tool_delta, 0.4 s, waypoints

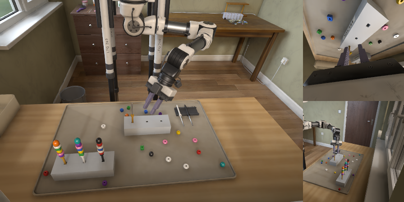R 16 482 539, -42 86 -28, 72 14 -68, 28. Base. Camera 1366, 3 63 77, 100 -5 0

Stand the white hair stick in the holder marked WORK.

R535532492499539469500 B500500500
